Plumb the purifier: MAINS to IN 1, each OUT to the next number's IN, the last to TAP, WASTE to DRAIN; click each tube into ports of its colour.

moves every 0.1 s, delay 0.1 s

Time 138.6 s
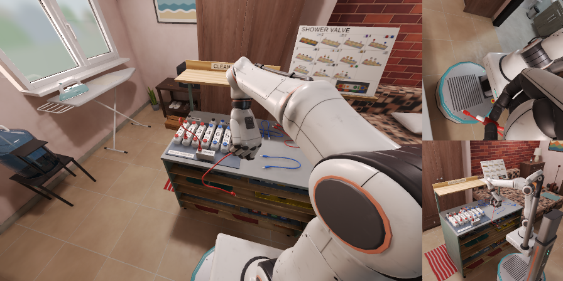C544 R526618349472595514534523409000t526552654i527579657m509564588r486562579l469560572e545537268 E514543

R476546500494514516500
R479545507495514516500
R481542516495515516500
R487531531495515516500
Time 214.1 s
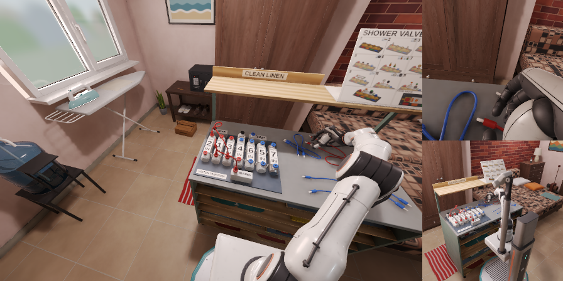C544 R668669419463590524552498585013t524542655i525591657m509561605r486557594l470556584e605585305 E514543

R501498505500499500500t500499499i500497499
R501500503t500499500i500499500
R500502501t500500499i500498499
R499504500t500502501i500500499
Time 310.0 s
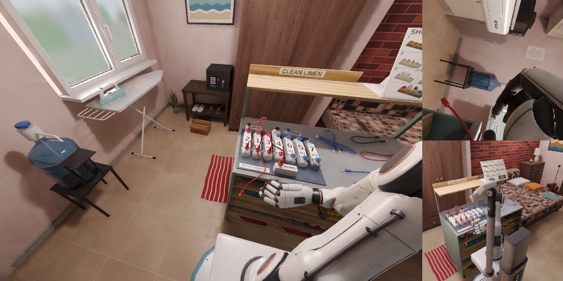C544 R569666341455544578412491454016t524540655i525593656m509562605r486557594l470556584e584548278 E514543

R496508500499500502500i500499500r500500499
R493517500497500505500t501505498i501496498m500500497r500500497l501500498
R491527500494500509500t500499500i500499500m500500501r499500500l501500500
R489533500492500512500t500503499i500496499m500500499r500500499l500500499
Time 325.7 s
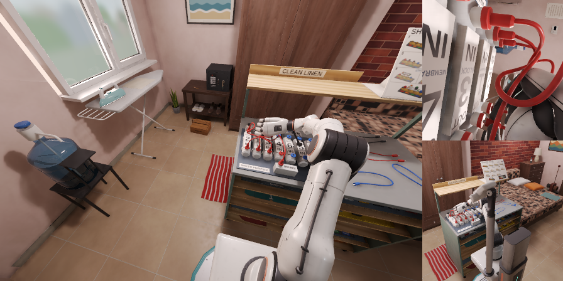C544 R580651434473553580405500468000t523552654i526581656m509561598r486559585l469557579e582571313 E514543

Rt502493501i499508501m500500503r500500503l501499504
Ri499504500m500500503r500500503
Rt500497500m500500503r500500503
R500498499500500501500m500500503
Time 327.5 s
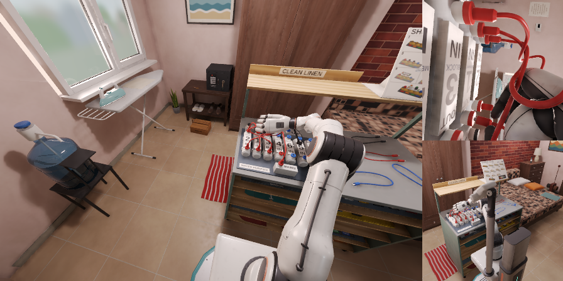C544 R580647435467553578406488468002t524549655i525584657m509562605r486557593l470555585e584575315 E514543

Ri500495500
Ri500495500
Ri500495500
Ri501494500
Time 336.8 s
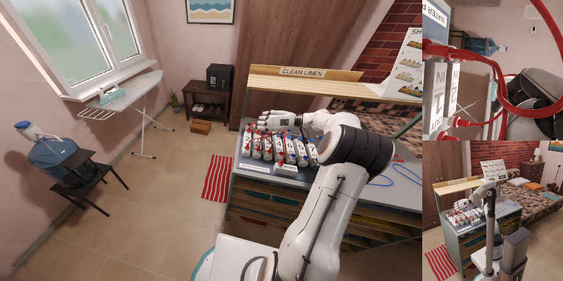C544 R577633423466553578406487468051t521513678i521610677m509562605r486557594l470555585e579561304 E514543

R500494497t500505498
R500494497t500503497
R499494496t500502498
R499495496
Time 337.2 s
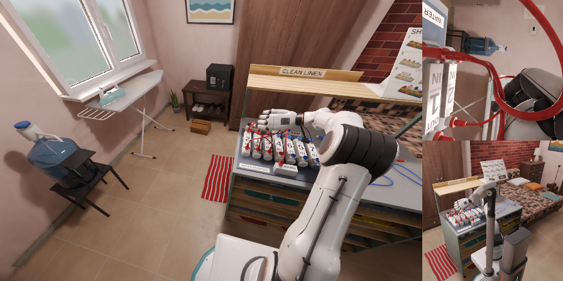C544 R576631422467553578406488468046t521520676i521613678m509562605r486557594l470555585e579560303 E514543

R500495496
R500495496
R500494496
R500494496
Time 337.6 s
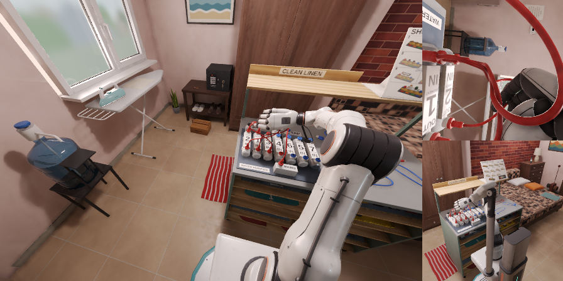C544 R576629421467553578406488468045t521520676i521613678m509562605r486557594l470555585e578558301 E514543

R501494496t500500501
R501494496t500499501
R501494496
R500495496
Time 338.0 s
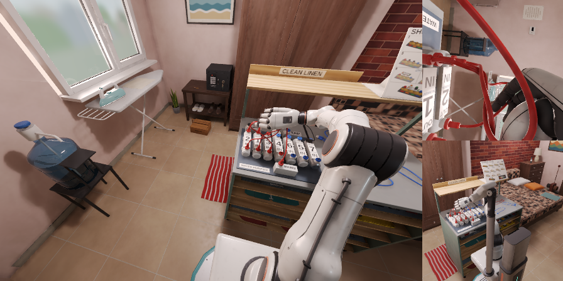C544 R577627420467553578406488468046t521520677i521613678m509562605r486557594l470555585e578557300 E514543

R500495496
R501494496
R501494495
R501495495
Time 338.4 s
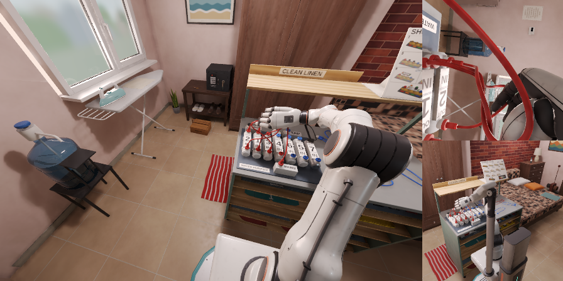C544 R577625418467553578406488468047t521519677i521613678m509562605r486557594l470555585e577556299 E514543

R500495496
R501495496
R501494496
R501494496
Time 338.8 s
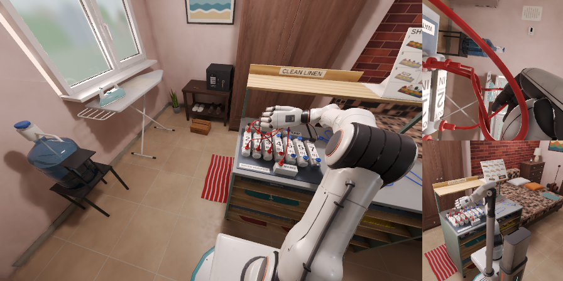C544 R578623417467553578406488468047t521519677i521613678m509562605r486557594l470555585e577555298 E514543

R500494496
R500495495
R500496496
hold
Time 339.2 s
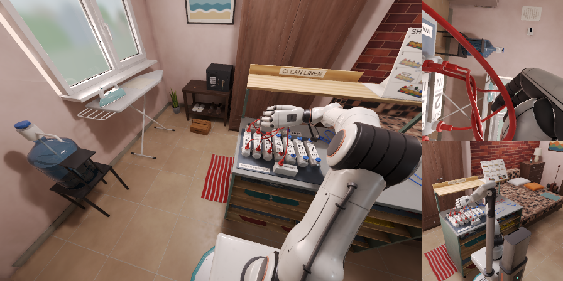C544 R578621416467553578406488468046t521519677i521613678m509562605r486557594l470555585e577554297 E514543

hold
R500499499
R501497497
R502496495i501501499
R501496495
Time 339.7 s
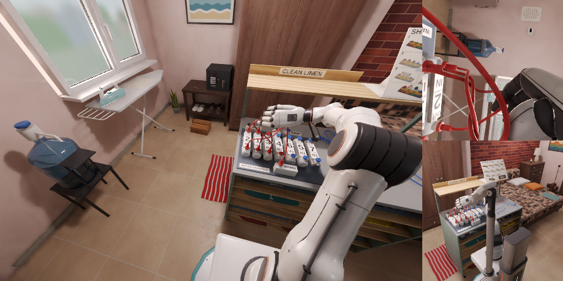C544 R578621415467553578406488468046t521519677i521613678m509562605r486557594l470555585e577554296 E514543

R501496495
R501495495
R501495494
R501496494i499501500
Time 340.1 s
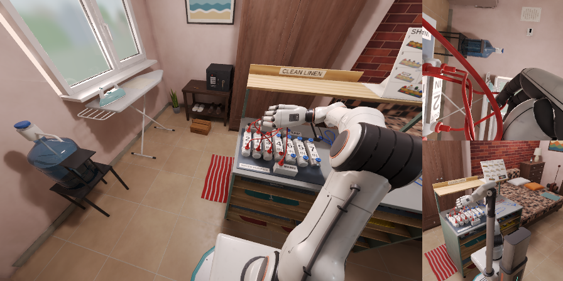C544 R579619413467553578406488468047t521519677i522613677m509562605r486557594l470555585e576553295 E514543

R502496494
R502496495i499500501
R502496495
R501496494
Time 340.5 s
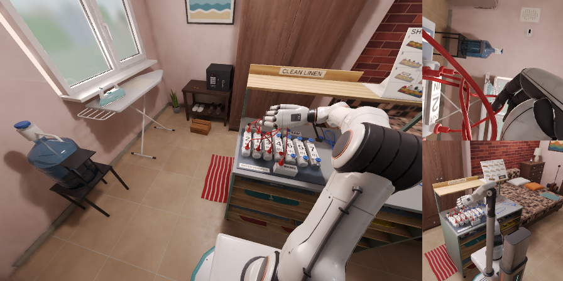C544 R580618411467553578406488468047t521519677i521614678m509562605r486557594l470555585e576552293 E514543

R501495494
R501495495
R502496495
R502496494
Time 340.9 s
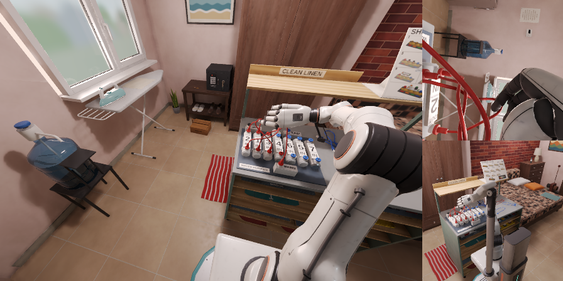C544 R580616409467553578406488468047t521519677i521613678m509562605r486557594l470555585e576551292 E514543

R501496494
R501496495
R501496495
R502496495
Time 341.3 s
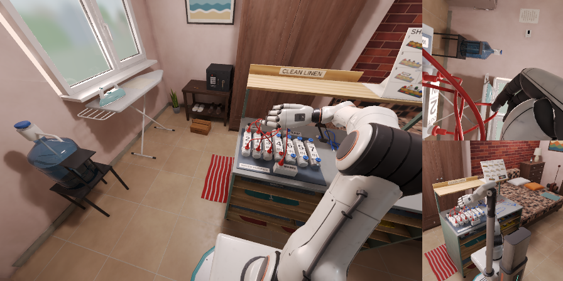C544 R581615407467553578406488468047t521519677i521613678m509562605r486557594l470555585e576550290 E514543

R501496494
R501496494
R501496495
R502496495
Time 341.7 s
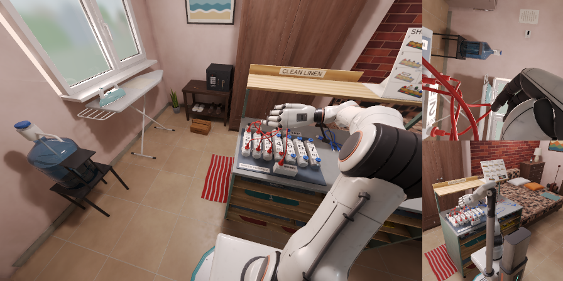C544 R582614406467553578406488468047t521519677i521613678m509562605r486557594l470555585e575549289 E514543

R502496495
hold
hold
R499499499
hold
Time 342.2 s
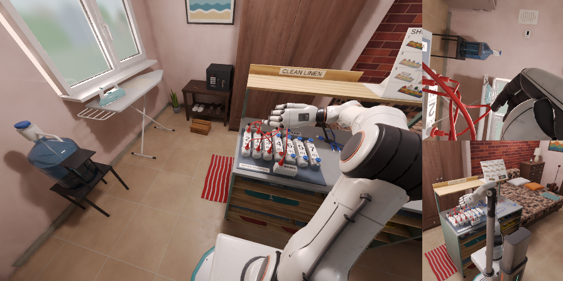C544 R582613404467553578406488468047t521519677i521613678m509562605r486557594l470555585e575549288 E514543

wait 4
R500499498
hold
hold
hold
B500498500
B501492500
B503483500
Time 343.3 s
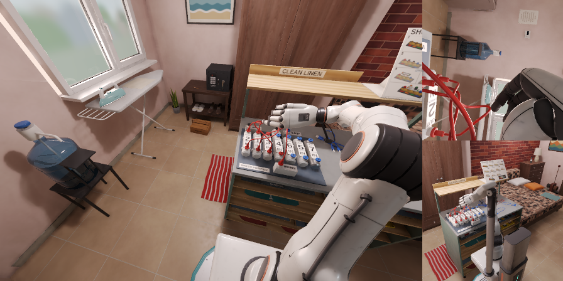C544 R582613404467553578406488468047t521519677i521613678m509562605r486557594l470555585e575549288 E514543

B505473500
B506464500
B507457499
B508451499
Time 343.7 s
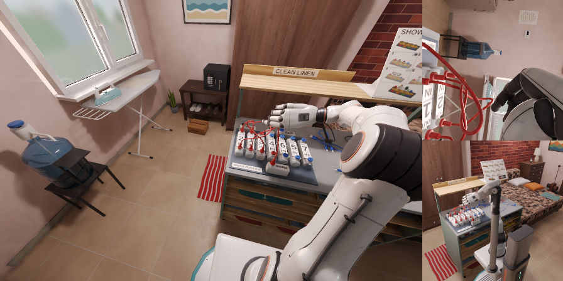C544 R582613404467553578406488468047t521519677i521613678m509562605r486557594l470555585e573549288 E514543

B509444500
B510439500
B511435500
B511433499
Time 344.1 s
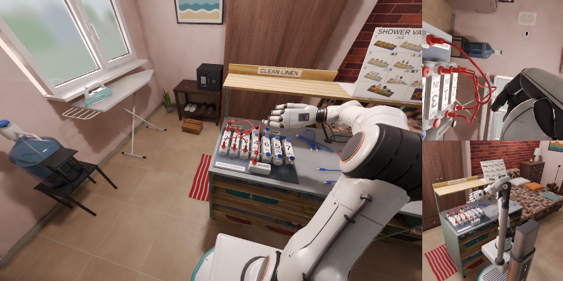C544 R582613404467553578406488468047t521519677i521613678m509562605r486557594l470555585e575549288 E514543

B511430500
B511431500
B511432500
B511433499
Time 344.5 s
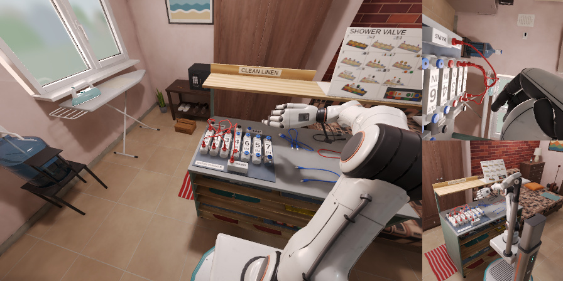C544 R582613404467553578406488468047t521519677i521613678m509562605r486557594l470555585e575549288 E514543

B511437499
B510442499
B509447500
B507454500
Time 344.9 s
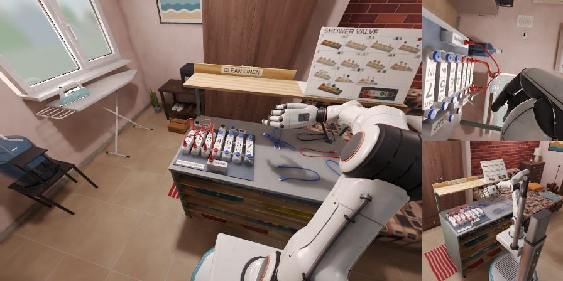C544 R582613404466553578406488468047t521519677i521613678m509562605r486557594l470555585e575549288 E514543

B506461500
B505469500
B504479500
B502488500
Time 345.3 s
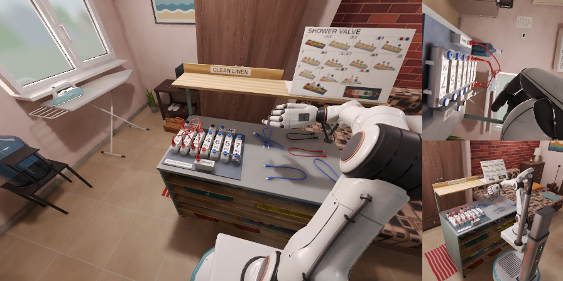C544 R582613404466553578406487468047t521519677i521613678m509562605r486557594l470555585e575549288 E513543

hold
hold
hold
hold
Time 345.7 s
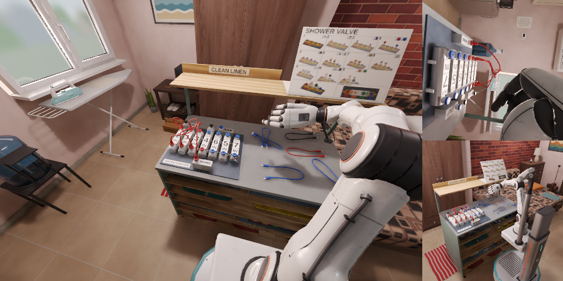C544 R582613404467553578406488468047t521519677i521613678m509562605r486557594l470555585e575549288 E514543

R500499499
hold
hold
R510501496506498495500t501502498i500496493
R521504494512496490500t501507490i501490482
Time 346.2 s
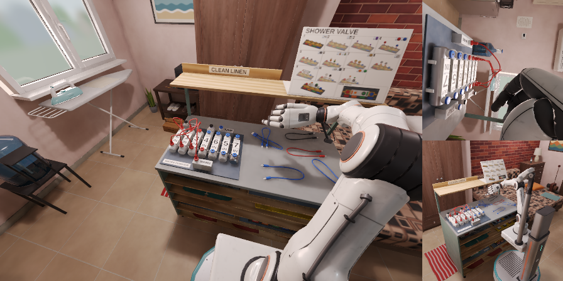C544 R584613404467551579406492467045t521520676i521611677m509562605r486557594l470555585e576549288 E514543

R528505492517495486500t502511481i502489480
R529506493520493483500t500507484i502491486
R528506493521492482500i502491495
R526506493520492481500t501505495i501497499
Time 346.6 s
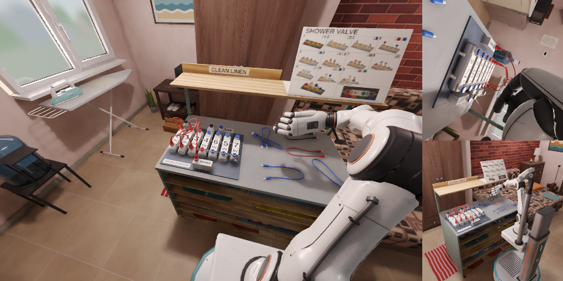C544 R595614402469537588410519460028t523531659i523599657m509562605r486557594l470555585e578549286 E514543

R524505493519492481500t502510496i501496500
R522505494519492481500t501503499i500498499m500500499r500500499l500500499
R522505494519491481500t500498499i500498500m499500500r500501500l500501500
R521504495519491480500t500501499i500499500r500500501
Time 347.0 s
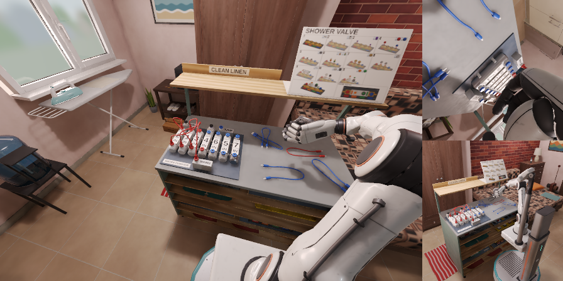C544 R605616400464518592426554460020t524536655i524594656m509562605r486557593l470555584e580549285 E514543

R521504495518490480500t500502499i500499500r500500501
R520505495517490480500t501507498i501494498m501500497r500500497l501500498
R521505495517490480500t501501500i500499500m501500500r500500499l500499500
R520503495517489479500t500504499i500497499m500500499r500500499l500500499
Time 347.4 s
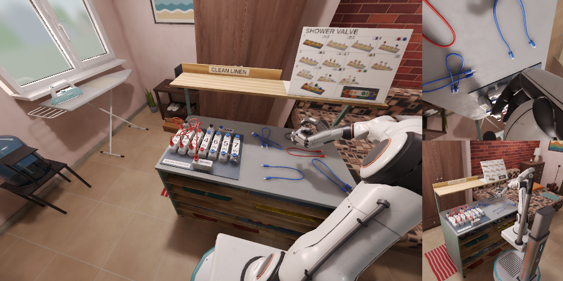C544 R615618397451504587456585471015t524540654i525590655m509562603r486557592l470556583e584550284 E514543

R519503496516489479500t500501501i499503501m500500502r500500502l500500501
R519504496516489479500r500500501
R520504496516488479500
R520503496515488479500
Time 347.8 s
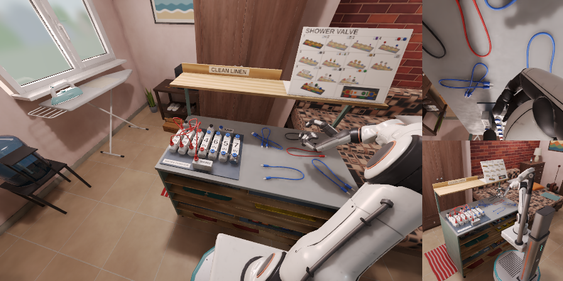C544 R622620396436501577489599489015t524541655i524593656m509562605r486557594l469556584e587552284 E514543

R519503496514488478500
R518503496514487478500
R518502496513487479500
R519502496512487479500
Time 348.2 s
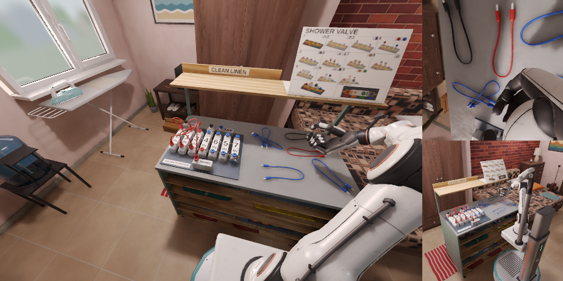C544 R629622394424507565517598509015t524541655i524593656m509562605r486557594l469556584e590554285 E514543

R519501497512486478500
R518502497512486477500
R518503497511486478500
R518502497510486478500
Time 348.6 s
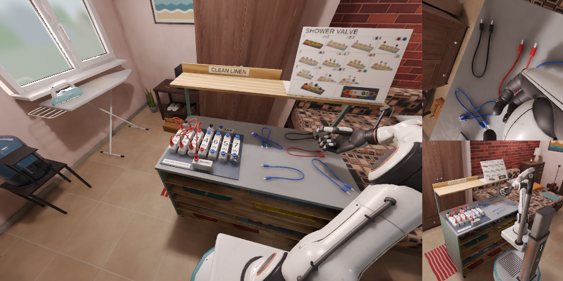C544 R639625391416526547545582535015t524541655i524593656m509562605r486557594l469556584e595558286 E514543

R518501497509485478500
R518500497509485478500
R518501496509485478500
R518502496508485478500
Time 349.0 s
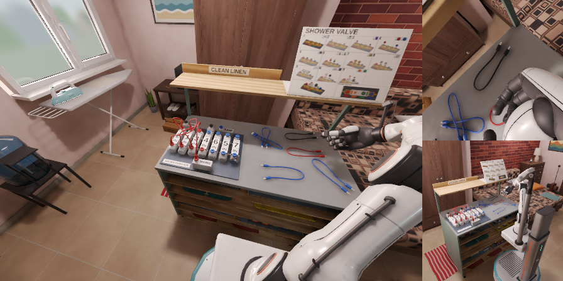C544 R646627390418545534556562555015t524541655i524593656m509562605r486557594l469556584e597560287 E514543

R518501497507484477500
R518502497507484477500
R519502497506484478500
R519501496505484478500
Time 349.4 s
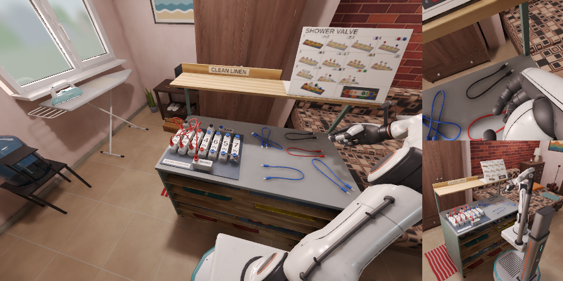C544 R655629388430569520556535575015t524541655i524593656m509562605r486557594l469556584e599563288 E514543

R519502497504483477500
R520502496504483477500
R521503496503483478500
R521503496503483478500
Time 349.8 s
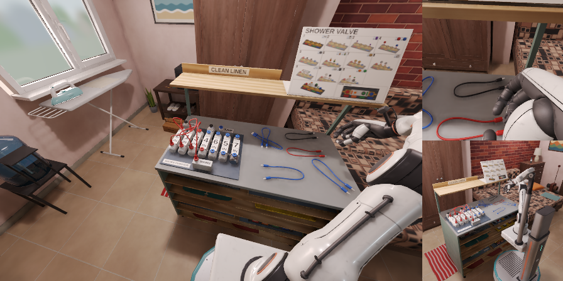C544 R668632386456590508540511591015t524541655i524593656m509562605r486557594l469556584e602566289 E514543

R523504496502483477500
R524505495501483477500
R525507495500484479500
R523510495500486481500
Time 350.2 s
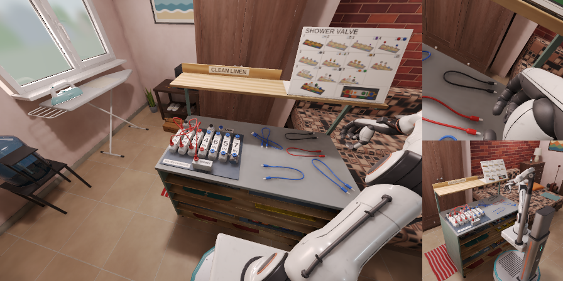C544 R680635384486599502516500599015t524541655i524593656m509562605r486557594l469556584e603568290 E514543

R514515497500490486500
R504518498500494492500
R499512500
hold
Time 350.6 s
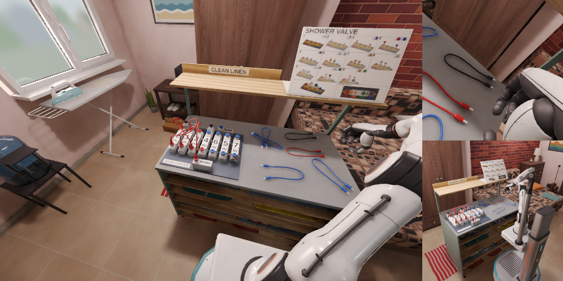C544 R685642383499600501505499600015t524541655i524593656m509562605r486557594l469556584e604568290 E514543

R498498499500500499500
hold
hold
hold
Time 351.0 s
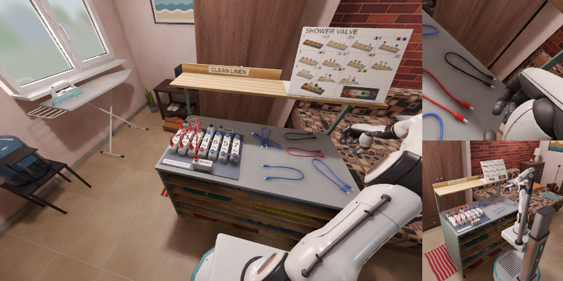C544 R685642383500600501505499600015t524541655i524593656m509562605r486557594l469556584e603568290 E514543

hold
hold
R498499500
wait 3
R493505502499500500500t499494500i499505500
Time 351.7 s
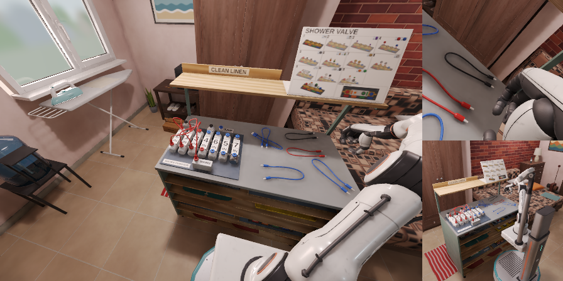C544 R684642383500600501505499600015t524541655i524593656m509562605r486557594l469556584e603568290 E514543

R487512505497500500500t498489505i498511505
R480519509495499500500t495486514i497515515
R478522509493498500500t498486518i498513517
R478524509492499500500t500493513i499507512
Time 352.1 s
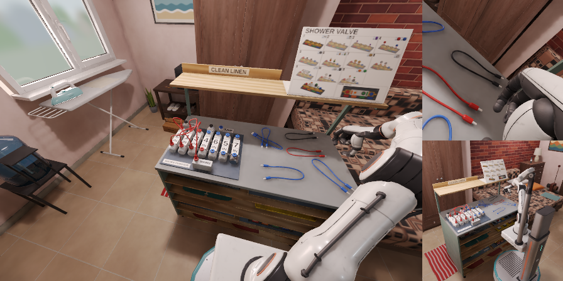C544 R678650386500600494504506600039t520525668i521610671m509562605r486557594l469556584e601568293 E514543

R482524507493499500500t501497506
R489521504495499500500t501499502
R496518501497499500500t500498501
R498515500t500501500
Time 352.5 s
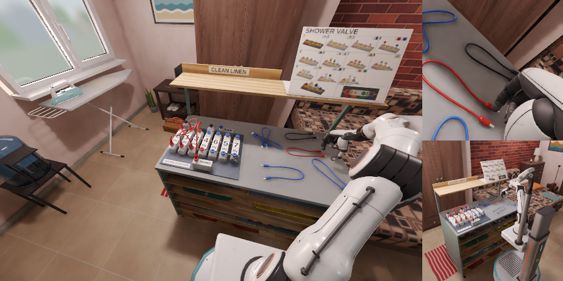C544 R673660388500599486503514599043t522522675i521612676m509562605r486557594l469556584e601571297 E514543

R499512499t500500499
Rt500499500
R500500499t499498500
hold
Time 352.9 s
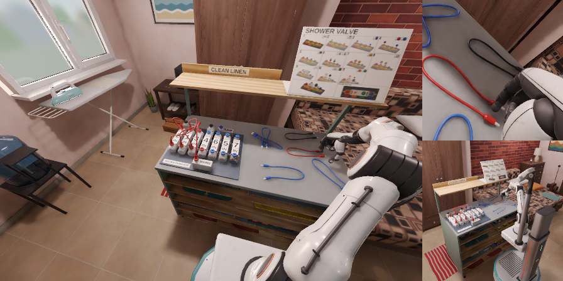C544 R673663388500599486503514599044t522521674i521612676m509562605r486557594l469556584e601572298 E514543

R499499499
Rt499500500
R499502498
R500504498
R500506498
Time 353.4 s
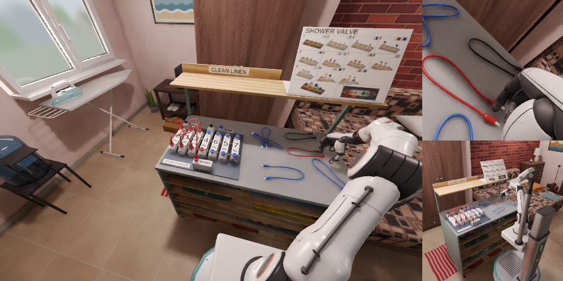C544 R673664388500599486503514599044t520521675i521612676m509562605r486557594l469556584e601572298 E514543

R499505498
R499503498
R499500499
hold
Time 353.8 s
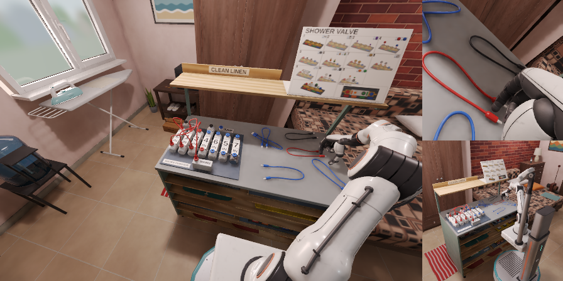C544 R673666387500599486503514599044t520521675i521612676m509562605r486557594l469556584e601572298 E514543

hold
R499500500
R499503499
R499505499
R499504499
R499503500
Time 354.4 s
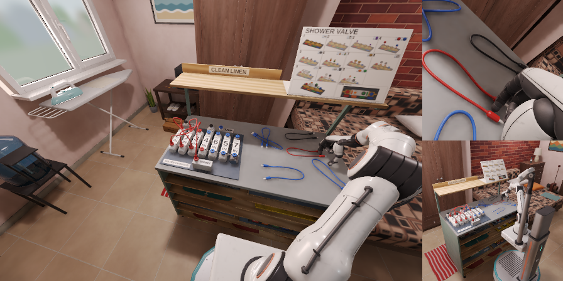C544 R673668387500599486502514599044t520521675i521611676m509562605r486557594l469556584e602573298 E514543

R499499499
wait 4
Ri501501500
R499499500
R499498502
R499498505
